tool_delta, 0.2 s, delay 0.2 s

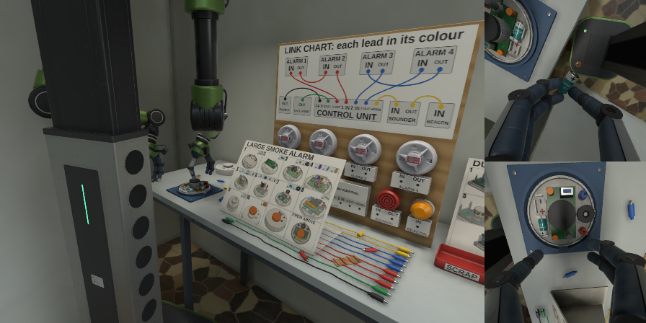R -176 377 1121, -1 100 10, 66 -7 75, 66, tips 0 -42 146, 12 41 147, -12 41 147. L -354 362 1027, 10 99 9, -33 12 -94, 7, tips 0 13 145, 12 -14 147, -12 -8 145. Base. Camera 474, 0 27 96, 100 -1 0

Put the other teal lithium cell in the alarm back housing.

R471554507484508422502t500499500i500500500m500501500 L504487484503502499493t500496498i500508497m500500500 B500500500
